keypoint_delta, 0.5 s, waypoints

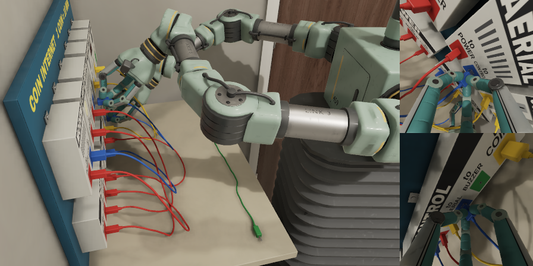R -277 551 867, -73 64 -24, 61 77 20, 8, tips 0 -6 143, 15 6 145, -13 6 145. L -232 393 701, -74 65 -18, -63 -76 -15, 9, tips 0 7 144, 14 -6 146, -14 -6 146. Base. Camera 1504, 0 58 81, 100 0 0

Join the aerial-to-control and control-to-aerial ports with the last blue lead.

R489501498505505501495493498t500503498i483494491m517494491 L489501495505507500493493497t500499500i477505487m522505488 B500500500
